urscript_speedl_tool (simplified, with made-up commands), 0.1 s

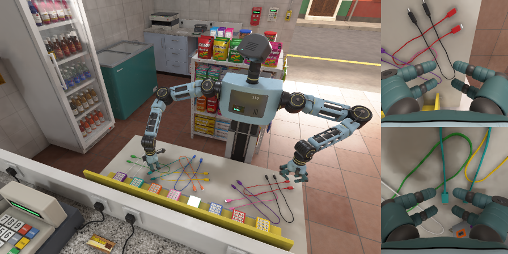R -232 977 858, 0 100 1, 50 1 -87, 24, tips 19 -20 109, 19 20 109, -19 20 109, -19 -20 109. L 531 867 684, 0 100 0, 93 0 -36, 25, tips 19 21 109, 19 -20 109, -19 -20 109, -19 20 109. Base. Camera 1013, 0 61 80, 100 0 0

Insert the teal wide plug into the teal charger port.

right: speedl(in_tool([0.002, 0.006, 0.016, 0.00, 0.00, 0.00]), a=5)
right: rq_move(200)
right: set_thumb([0.000, 0.000, 0.000])
right: set_index([0.000, 0.000, 0.000])
right: set_middle([0.000, 0.000, 0.000])
right: set_ring([0.000, 0.000, 0.000])
left: speedl(in_tool([0.000, 0.000, 0.000, 0.00, 0.00, 0.00]), a=5)
left: rq_move(198)
left: set_thumb([0.000, 0.000, 0.000])
left: set_index([0.000, 0.000, 0.000])
left: set_middle([0.000, 0.000, 0.000])
left: set_ring([0.000, 0.000, 0.000])
set_base([0.000, 0.000, 0.00])
